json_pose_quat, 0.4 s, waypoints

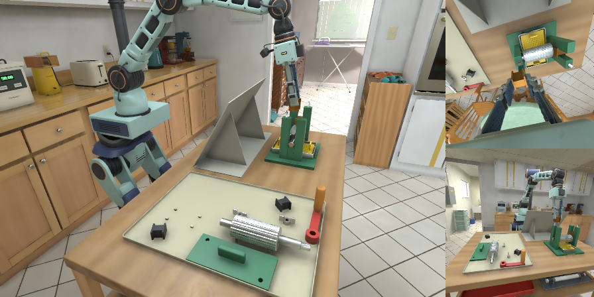R 695 67 250, 25 -1 -97, 0 100 -1, 32. Base. Camera 824 -807 487, -38 81 -44, 91 41 -3
{"arm": {"position": [0.695, 0.067, 0.250], "rotation": [0.127, 0.000, 0.992, -0.005], "gripper": 0.032}, "base": [0.000, 0.000, 0.000]}

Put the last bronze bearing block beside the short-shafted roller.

{"arm": {"position": [0.695, 0.076, 0.235], "rotation": [0.126, 0.002, 0.992, -0.002], "gripper": 0.023}}
